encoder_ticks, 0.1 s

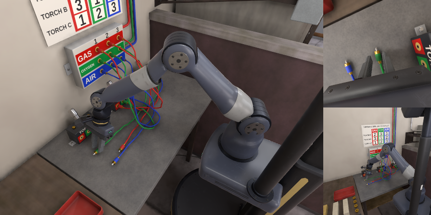R joints -25 54 69 24 49 -75, 559 306 33, 2 35 -94, 100 -8 -1, 28. Torso joints 462. Base. Camera 88 620 748, 35 -63 -69, -86 -51 3
1767,2668,2832,2325,2608,1190,28,462,0,0,2048

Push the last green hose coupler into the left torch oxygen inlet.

1765,2686,2832,2330,2591,1183,22,462,0,0,2048
